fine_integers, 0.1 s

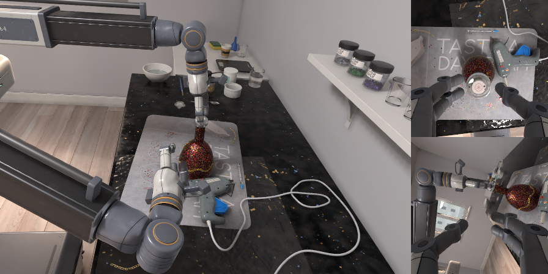R 659 -190 248, 14 99 -5, 35 -9 -93, 34, tips 0 -26 146, 12 25 146, -12 25 146. L 749 49 220, 18 -4 -98, -17 -99 1, 47, tips 0 33 145, 12 -31 146, -12 -31 147. Camera 617 -738 690, 16 81 -56, 99 -11 11
65901,-19013,24770,-16221,-1928,-3914,3419,0,-2625,14585,1151,2508,14627,-1152,2502,14636,74948,4889,21955,30965,-2572,2874,4675,0,3264,14539,1152,-3141,14649,-1151,-3100,14664

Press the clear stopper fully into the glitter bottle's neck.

65924,-18998,24777,-16222,-1928,-3915,3398,0,-2634,14571,1152,2518,14621,-1151,2491,14642,74937,4871,22781,30953,-2562,2858,4698,0,3283,14538,1152,-3157,14643,-1151,-3104,14659
